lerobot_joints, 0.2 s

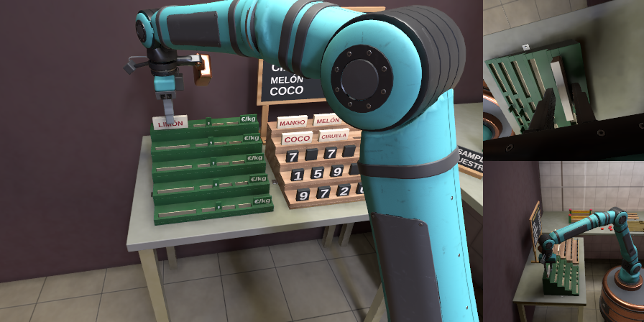R joints -55 20 80 0 80 120, 520 653 146, 0 0 -100, 91 42 0, 26. Camera -169 280 526, 80 20 -57, 25 -97 2
{"j1.pos": -54.9, "j2.pos": 20.0, "j3.pos": 79.6, "j4.pos": -0.2, "j5.pos": 80.1, "j6.pos": 120.0, "grip.pos": 23}

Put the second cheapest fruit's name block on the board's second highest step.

{"j1.pos": -54.2, "j2.pos": 19.4, "j3.pos": 78.4, "j4.pos": -0.2, "j5.pos": 82.0, "j6.pos": 119.4, "grip.pos": 23}
